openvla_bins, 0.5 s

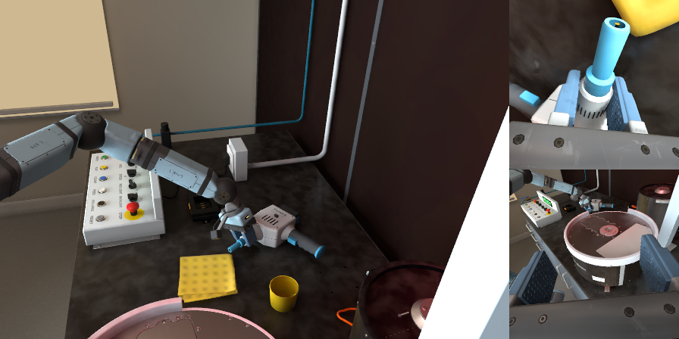R -323 372 160, 36 -42 83, 93 13 -34, 94. L -25 210 1218, 36 86 37, -70 -2 71, 32. Camera 866, 3 -85 -53

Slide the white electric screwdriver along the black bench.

128 128 128 128 128 128 255 77 125 139 126 180 161 0
